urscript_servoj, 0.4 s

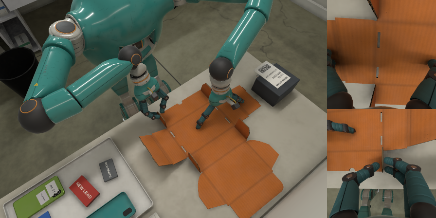R joints 117 64 -69 139 -107 89 10, 440 -85 63, 42 10 -90, 5 -100 -9, 9, tips 0 -13 143, 12 13 145, -12 14 145. L joints 133 60 -101 106 -90 68 -15, 550 118 -2, 18 2 -98, 1 -100 -2, 126, tips 0 102 125, 12 -103 128, -12 -103 128. Torso joints 295. Base. Camera 820 -270 794, -45 24 -86, 55 84 -5
servoj([2.0418, 1.1167, -1.1967, 2.4261, -1.8651, 1.5601, 0.1815]) # right
rq_move(237) # right
set_thumb([0.000, -0.013, 0.143]) # right
set_index([0.012, 0.013, 0.145]) # right
set_middle([-0.012, 0.014, 0.145]) # right
servoj([2.3194, 1.0404, -1.7671, 1.8465, -1.5624, 1.1937, -0.2622]) # left
rq_move(0) # left
set_thumb([0.000, 0.102, 0.125]) # left
set_index([0.012, -0.103, 0.128]) # left
set_middle([-0.012, -0.103, 0.128]) # left
set_torso([0.295])
set_base([0.000, 0.000, 0.0000])

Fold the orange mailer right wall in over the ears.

servoj([2.0287, 1.1169, -1.2036, 2.4205, -1.8846, 1.5517, 0.1746]) # right
rq_move(231) # right
set_thumb([0.000, -0.016, 0.146]) # right
set_index([0.012, 0.015, 0.147]) # right
set_middle([-0.012, 0.015, 0.147]) # right
servoj([2.3047, 1.0262, -1.7799, 1.8400, -1.5755, 1.1863, -0.2502]) # left
set_thumb([0.000, 0.099, 0.129]) # left
set_index([0.012, -0.102, 0.128]) # left
set_middle([-0.012, -0.094, 0.135]) # left
